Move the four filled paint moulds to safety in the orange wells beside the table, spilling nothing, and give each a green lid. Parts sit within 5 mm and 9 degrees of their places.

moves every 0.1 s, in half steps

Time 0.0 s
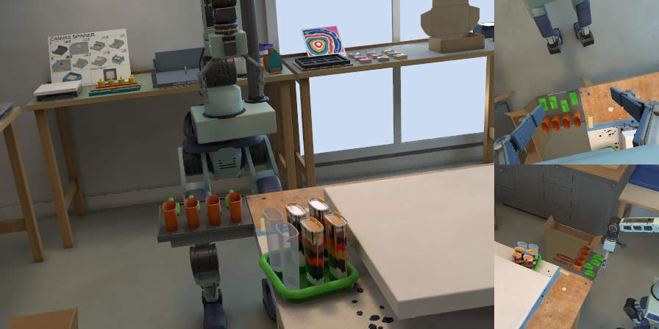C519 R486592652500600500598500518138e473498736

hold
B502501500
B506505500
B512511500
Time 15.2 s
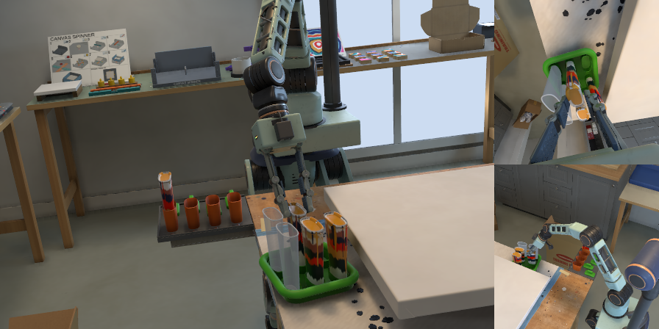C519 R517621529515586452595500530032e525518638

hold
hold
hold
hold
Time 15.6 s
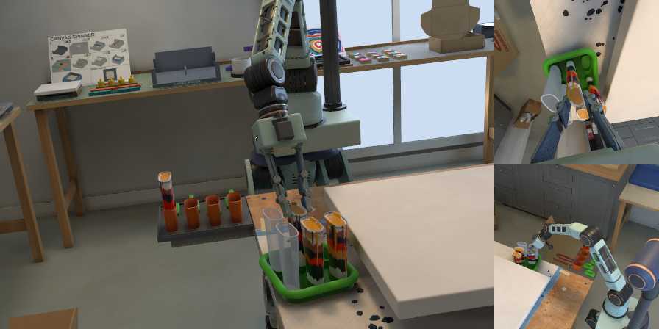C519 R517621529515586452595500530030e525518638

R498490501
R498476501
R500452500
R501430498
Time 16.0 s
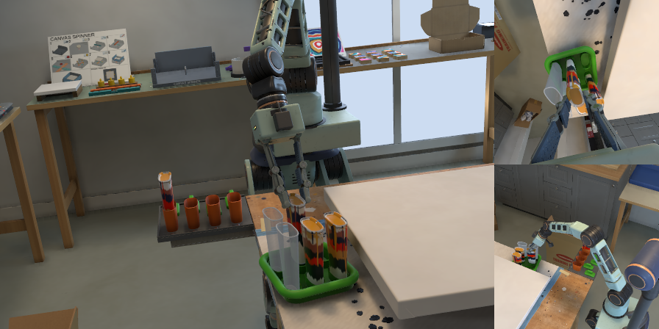C519 R517614529515586452595500530030e525517640

R502410499
R500400500
R497400503
R493408508
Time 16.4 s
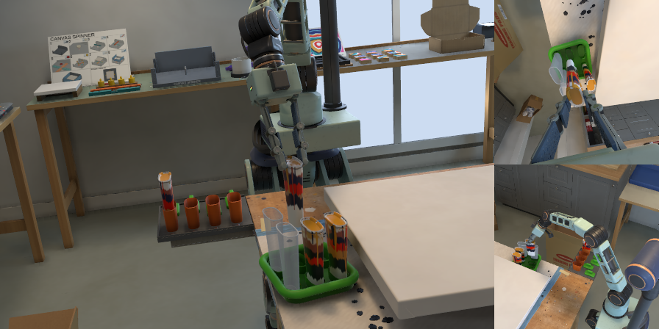C519 R517592529515587452595500530030e527513645

R482424518
R472446529498502499500
R458466544499504498500
R447480559500504500500
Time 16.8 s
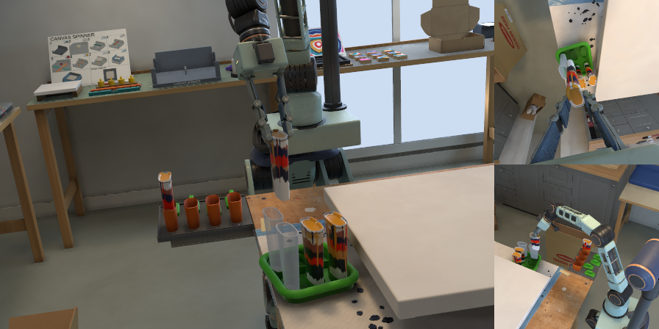C519 R511582536514586451596500528030e526508653

R435492570500506500500
R429498577500506500500
R424500579502506501500
R426500580502506501500
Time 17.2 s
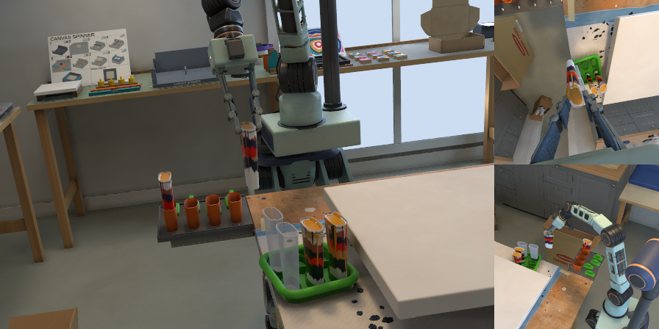C519 R496581552512586450597500524030e524503665

R427500582502506501500
R428498581502506501500
R426500578502506501500
R426502578502506501500
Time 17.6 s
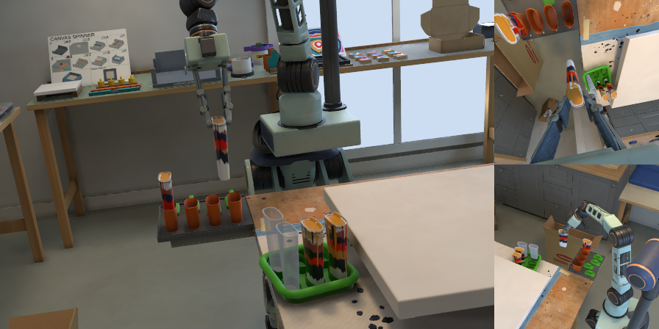C519 R478582572509586450598501519030e523501674

R426506580500506500500
R426512580500506500500
R429522577502506501500
R434534572502506501500
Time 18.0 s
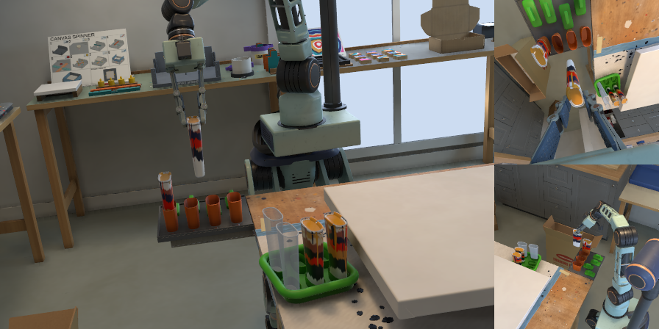C519 R463584587507586450599501515030e521500679

R447544557500506500500
R460554544
R477562527502502501500
R488560511
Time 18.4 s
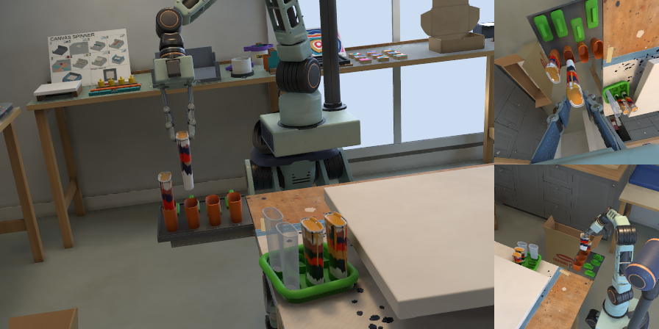C519 R454598597506586449599500512030e517501677

R497546503
R499528502
R501512502
hold
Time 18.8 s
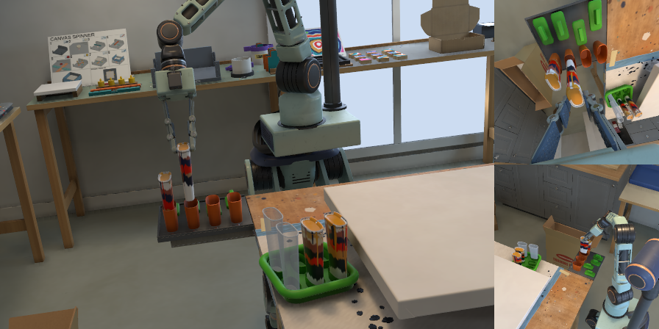C519 R454603597506586450599501512030e515502675

R500498500
hold
hold
R500508500
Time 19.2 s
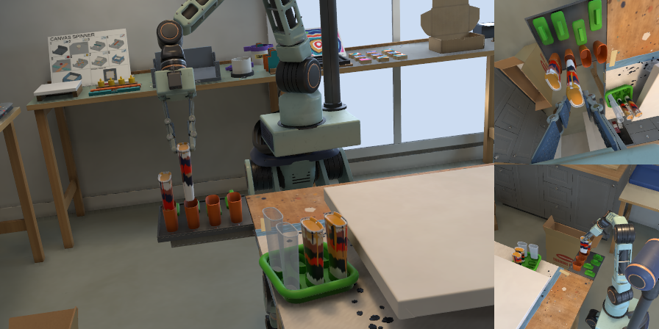C519 R454603597506586450599501512030e515502675

R500522500502502499500
R500542500
R500558500500500500500
R499562502
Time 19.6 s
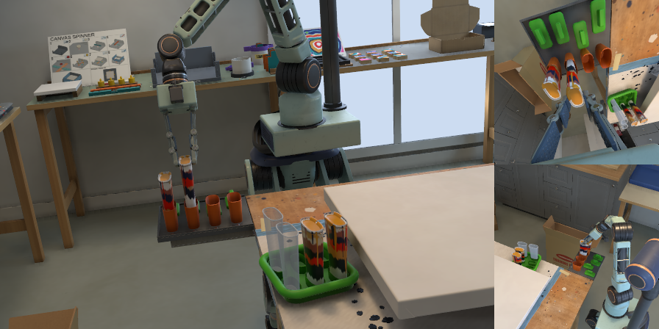C519 R454612597506587450599500512030e512503671

R499556502
R500538500
R502526501500500500510
R500512500
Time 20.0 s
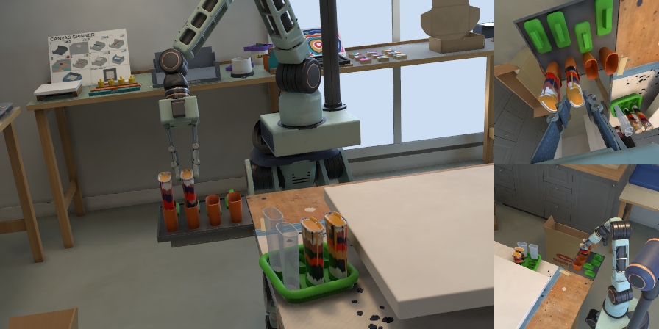C519 R454622597506586450599500512032e508505667

hold
R500500500
hold
hold
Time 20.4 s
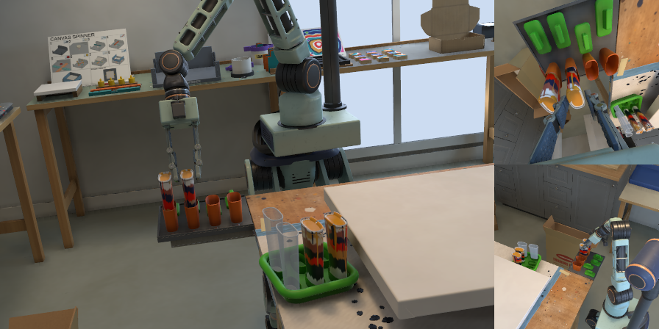C519 R454622597506586450599500512040e508506667

hold
hold
R500486500
R501468498
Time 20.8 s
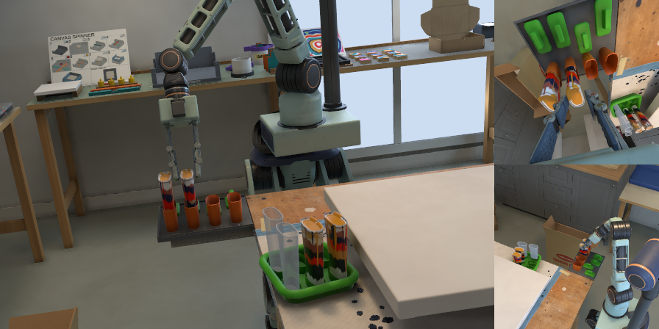C519 R454621597506586450599500512040e509505668

R506446493
R514430488
R528436475500498500500
R542450458500496500500
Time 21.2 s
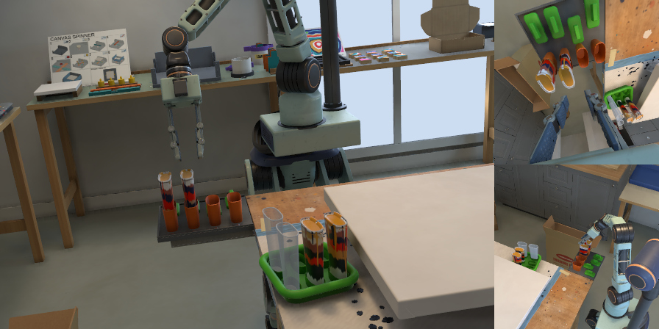C519 R458606593506586450599500513040e515502673

R557474442501496498500
R569488431501494498500
R576498427500494500500
R576502429500494500500
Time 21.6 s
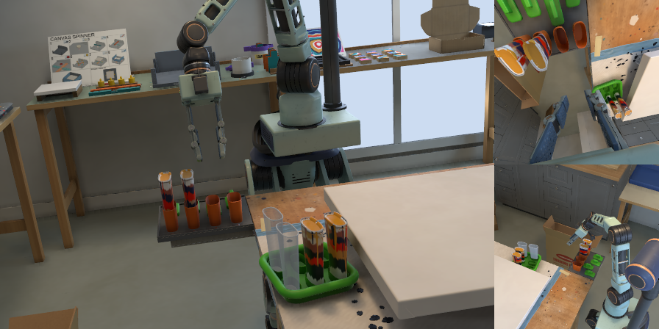C519 R472604580508587451599500516040e519502671

R574500428
R574500426498496499500
R576502427498494499500
R574502428499494502500
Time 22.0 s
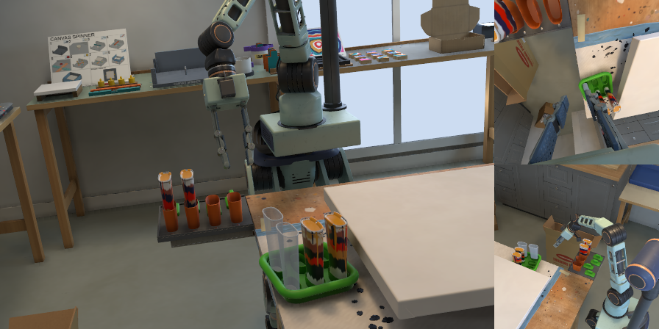C519 R488604564510587451598499520040e522503665

R574502428500494500500
R576500429498494499500
R574500428498496499500
R576500427498496499500e527520454
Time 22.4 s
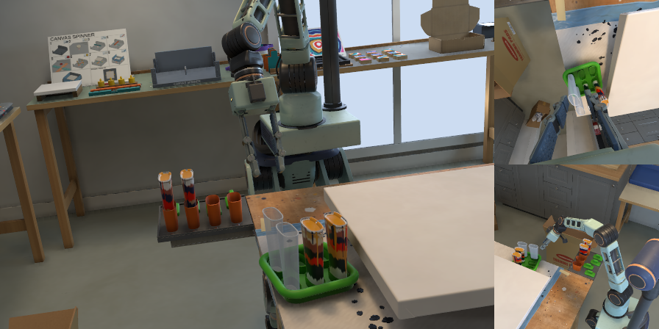C519 R505604548512587452597500524040e525507656

R576502427498496499500
R576502429498494499500
R574504426498494499500
R572508428500496500497
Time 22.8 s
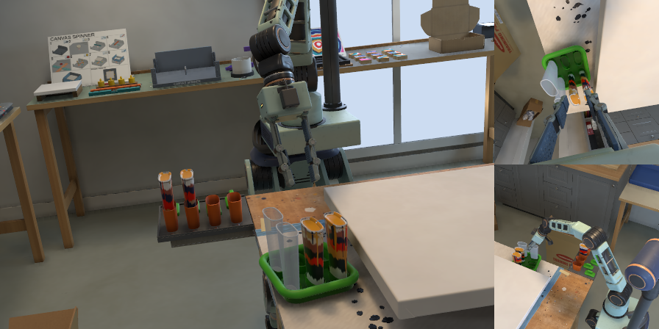C519 R521605532514587452596499527040e531513645

R566516432500496500500
R554526439498496501500
R532528457
R514524475
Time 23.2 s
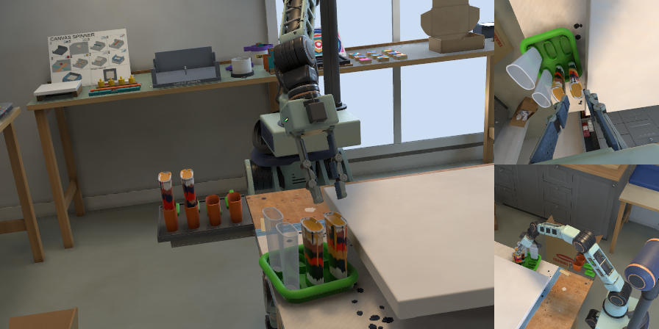C519 R533611518515587453596500530037e535521634

R503514490
R501504498
hold
hold
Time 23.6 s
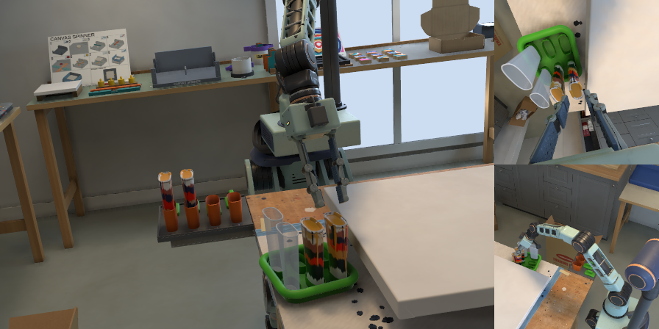C519 R533612518515587452596500530037e535522633

R503510497
R505520491
R507530485500498500500
R505534483
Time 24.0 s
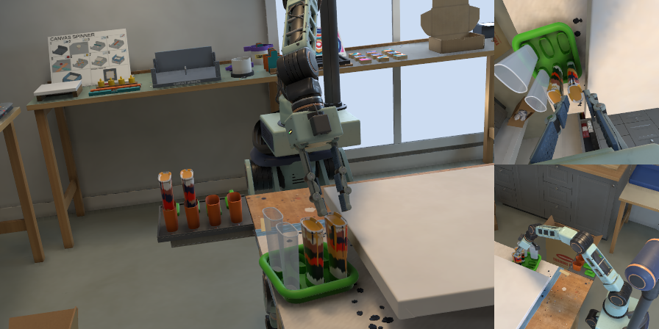C519 R534616516515587452595500530037e535524631

R505530483
R504522487
R502512494
hold
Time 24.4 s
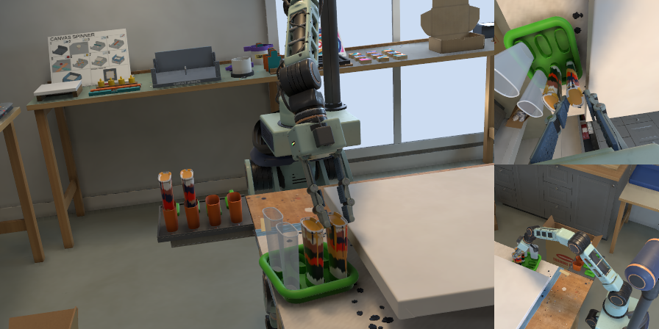C519 R535621513515587452595500530037e535528628

hold
R500498500500500500490
hold
hold
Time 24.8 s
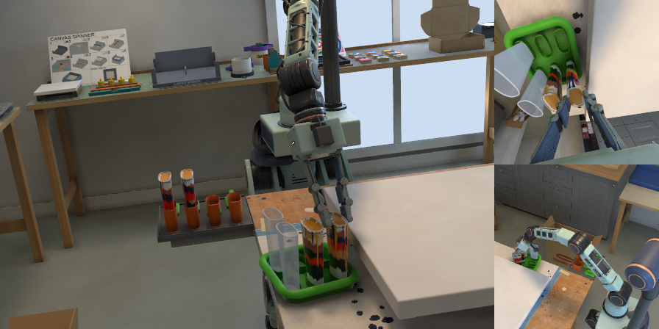C519 R535620513515587452595500530030e535528628

hold
hold
hold
R500490500
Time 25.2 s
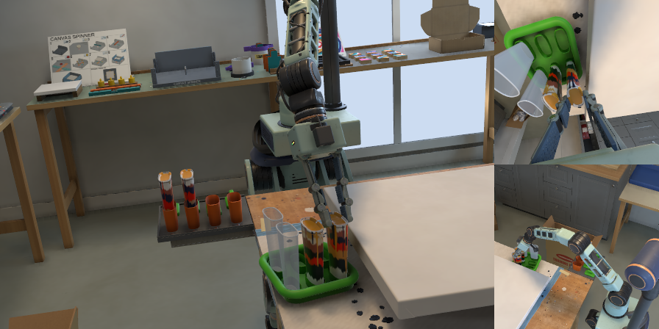C519 R535620513515587452595500530030e535528628

R500476500
R501450498
R500428500
R500408500
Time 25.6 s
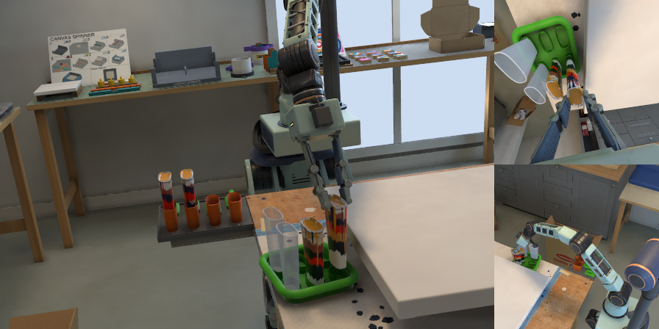C519 R535608513515587452595500530030e536525630

R500394500498500499500
R497398503
R491408510
R483428522500502500500
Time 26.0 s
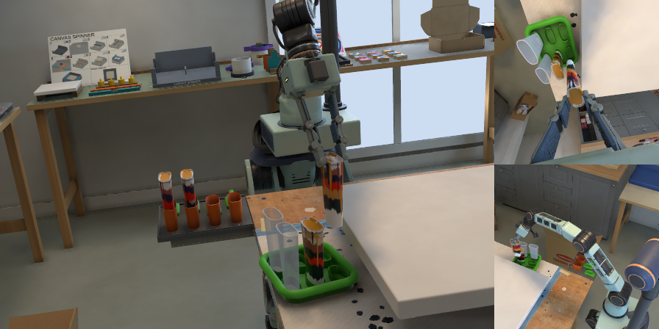C519 R534587515515586452595500530030e535521635

R471448535
R457470552500504500500
R444482567e490456560
R436492581500504500500e488456567
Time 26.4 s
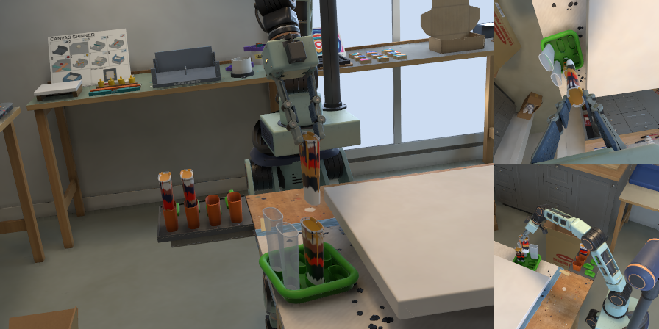C519 R525581525514586451596500528030e533512645

R435498585502506499500e486460569
R432500588502506499500
R431498590502506501500
R432500588502506501500
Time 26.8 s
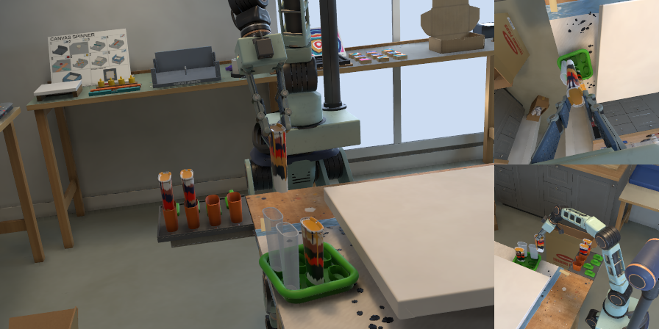C519 R509581547512586450597500523030e530504661

R432500586502504501500
R430500586502504501500
R429498589502506501500
R432500588502506501500
